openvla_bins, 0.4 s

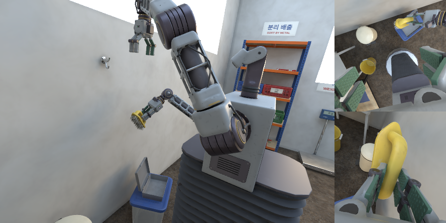R -162 31 1146, -70 66 -27, -67 -45 59, 25. L -125 -289 855, -11 96 26, 53 -17 83, 112. Camera 1269, 11 -96 -27

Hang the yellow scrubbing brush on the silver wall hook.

111 63 88 92 133 139 0 128 128 128 128 128 128 255
